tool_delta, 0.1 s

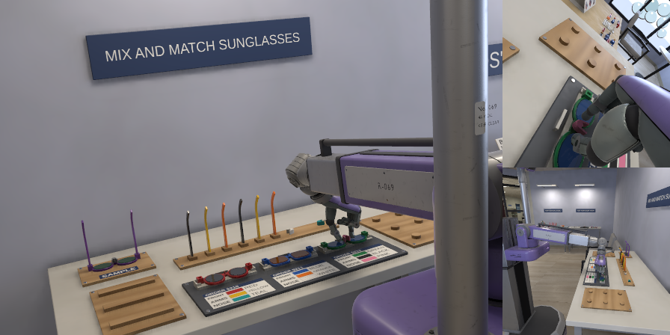R 195 503 1285, 0 100 0, 94 0 35, 4, tips 15 32 122, 16 70 123, 7 33 73, -8 29 68, -18 31 59. Base. Camera 534, -2 22 97, 99 10 0

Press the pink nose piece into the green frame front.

R499500498500500500503t500497500i499499500m500501506r500502507l500501508
